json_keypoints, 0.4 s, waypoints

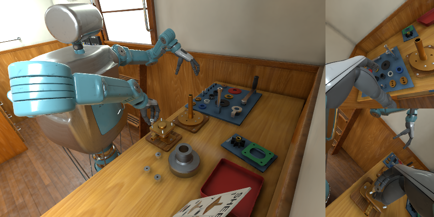R 354 -8 959, 0 0 -100, 28 96 0, 15, tips 14 31 124, 24 61 125, 6 61 124. L 441 356 1041, 0 0 -100, -100 0 0, 96, tips 15 12 123, 21 -106 124, 4 -106 125. Base. Camera 630 -548 1397, -31 78 -54, 95 31 -9
{"right": {"points": [354.1, -7.4, 1078.8, 349.2, -24.6, 958.8, 359.0, 9.4, 958.7], "thumb": [13.5, 30.6, 123.7], "index": [23.8, 60.7, 124.7], "middle": [5.7, 61.2, 124.5]}, "left": {"points": [440.7, 356.3, 1161.3, 382.9, 356.4, 1041.2, 498.9, 356.3, 1041.4], "thumb": [15.2, 12.0, 123.1], "index": [21.2, -105.7, 124.2], "middle": [4.1, -106.2, 125.3]}, "base": [0.0, 0.0, 0.000]}

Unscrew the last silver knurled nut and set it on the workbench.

{"right": {"points": [366.9, -29.8, 1091.6, 361.3, -38.6, 971.6, 372.3, -21.4, 971.5], "thumb": [16.3, 59.2, 111.9], "index": [21.2, 46.5, 119.1], "middle": [5.9, 48.0, 118.3]}, "left": {"points": [440.6, 356.3, 1161.3, 382.8, 356.4, 1041.2, 498.8, 356.3, 1041.4]}, "base": [0.1, 0.1, 0.000]}
